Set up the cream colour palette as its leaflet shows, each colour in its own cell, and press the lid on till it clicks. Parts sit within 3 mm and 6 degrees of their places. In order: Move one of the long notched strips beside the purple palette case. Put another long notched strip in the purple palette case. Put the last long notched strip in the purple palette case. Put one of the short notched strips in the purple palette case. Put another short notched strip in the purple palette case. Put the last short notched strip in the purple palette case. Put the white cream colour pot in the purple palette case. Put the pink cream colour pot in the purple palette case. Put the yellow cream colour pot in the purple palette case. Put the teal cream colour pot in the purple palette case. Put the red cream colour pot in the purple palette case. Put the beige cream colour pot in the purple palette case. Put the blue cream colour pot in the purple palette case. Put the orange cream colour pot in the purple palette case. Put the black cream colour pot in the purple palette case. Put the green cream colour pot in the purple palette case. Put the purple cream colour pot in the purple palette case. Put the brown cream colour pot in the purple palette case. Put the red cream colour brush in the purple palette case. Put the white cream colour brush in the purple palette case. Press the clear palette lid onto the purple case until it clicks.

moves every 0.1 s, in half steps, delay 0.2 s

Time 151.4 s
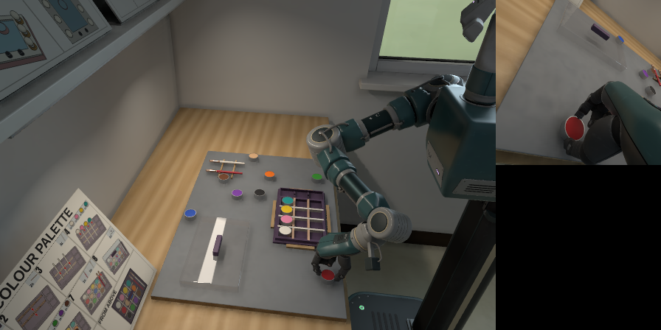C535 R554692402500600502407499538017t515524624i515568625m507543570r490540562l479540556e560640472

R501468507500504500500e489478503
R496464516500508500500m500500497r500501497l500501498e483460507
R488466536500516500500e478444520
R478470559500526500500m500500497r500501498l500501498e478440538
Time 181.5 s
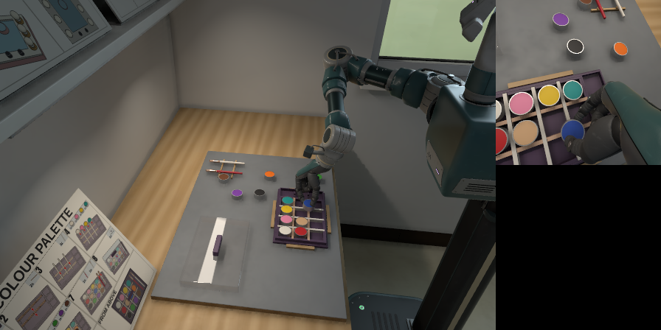C535 R550686466505591459440536572013t516527624i515565625m507545563r490543556l478542551e578607544

Rt500498500i500502500
Rt500497500i500503500
Rt500492500i500508500m500499504r500500503l500499503
Rt500491500i500509500m500498507r500499504
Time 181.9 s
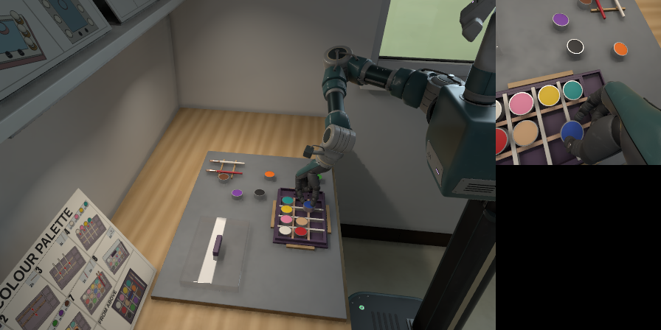C535 R550686466505591459440536572016t515525624i515567625m507545563r490543556l478542551e578607544

Ri500508500m500498507r500498507l501498506
Rm499500506l500499503
Rm499501504r500500503l500500503
Rm500501503r500500502l500500502
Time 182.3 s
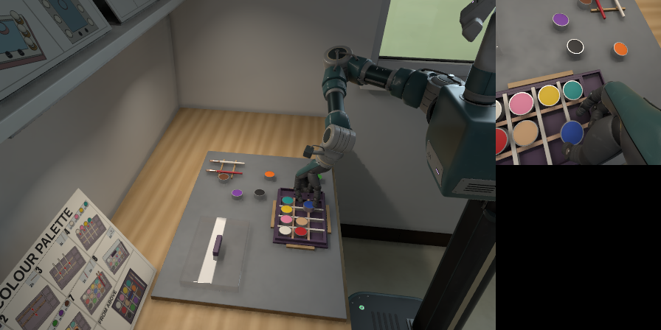C535 R550686466505591459440536572029t515516624i515577625m507543571r490541563l478540556e578607544

Rr500500502
R501492498502500501500m500500501
R502484496506500501500r500500502l501500501
R503480495517500502500e475480474
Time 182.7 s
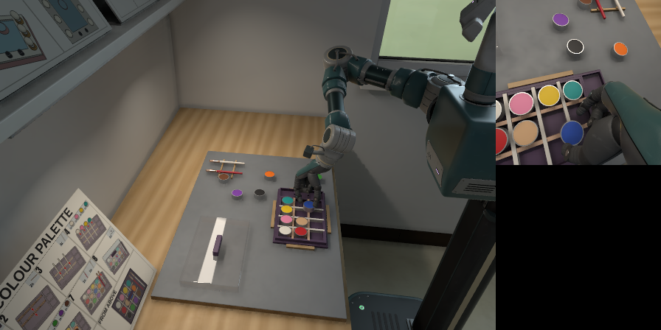C535 R550686466504591459440535572030t515516624i515577625m506544574r490541565l478540558e578607544

R505484491526500502500e459478454
R505488491532500503500l500499501e451476443
R505490491532500503500
R505490491534500504500
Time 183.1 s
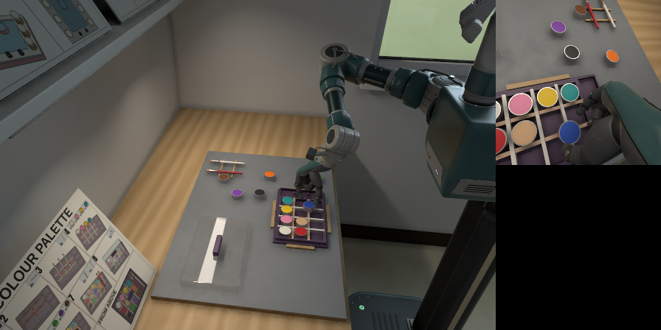C535 R550683466503597474440522577030t515516624i515577625m506544574r490541566l479539559e570602535

R505492491532500503500
R505490491528500503500
R504490493521500502500
R502492496512500502500
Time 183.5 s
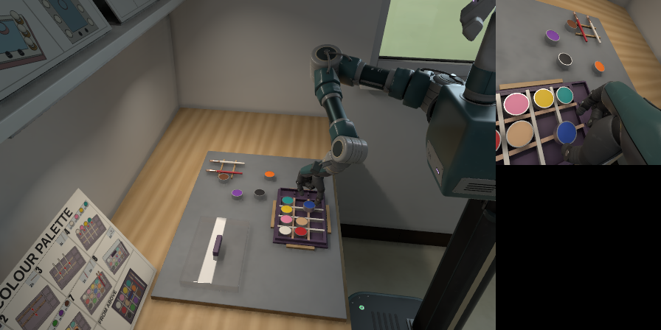C535 R550681465501600496439504579030t515516624i515577625m506544574r490541566l479539560e562600522

hold
hold
hold
R502508496t500501500
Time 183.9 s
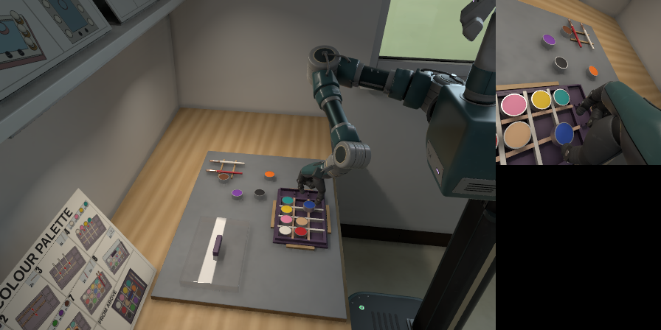C535 R550680465500600501439499579030t515516624i515577625m506544574r490541566l479539560e560599519

R503518495
R503526495
R503528495t500502500i500498500
R502524496t500505500i500496500
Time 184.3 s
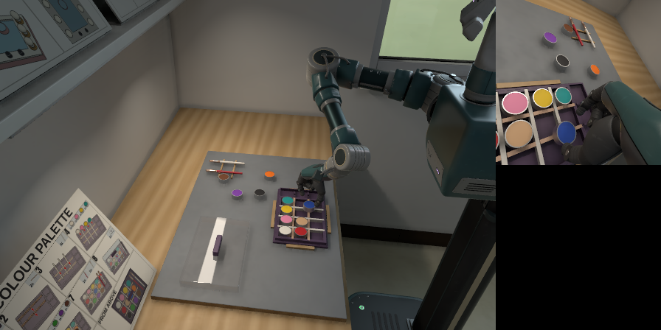C535 R550683465500600501439499580029t515516624i515577625m506544574r490541566l479539560e560602518

R504516497
R501508498t500504500i500496500
R501502498t500503500i500497500
Rt500503500i500497500
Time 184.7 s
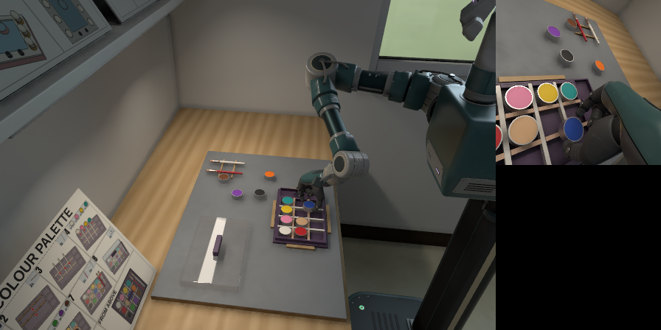C535 R551687465500600501439499579023t516521624i515574625m506544574r490541566l479539560e559604517

Rt500503500i500497500
Rt499504500
Rt499500500i500501500
Rt500506499i500495499m500500499r500500499l500500499
Rt501512497i501488497m500500497r500500497l501500497
